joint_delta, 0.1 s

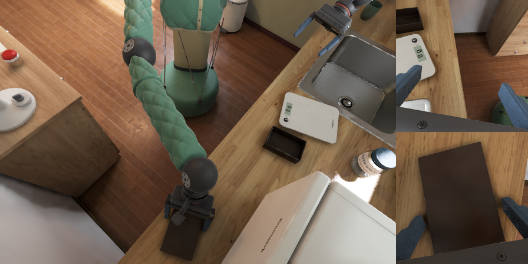R joints 85 -6 -59 31 -140 81 46, 1140 73 927, 46 -11 -88, -23 -97 0, 110. L joints 61 110 -47 131 131 -51 143, 519 463 1090, 49 -59 -65, -80 -60 -6, 110. Torso joints 525. Camera 1174 68 1615, -43 3 -90, -7 100 6

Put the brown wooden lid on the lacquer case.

R501499500498500500499475
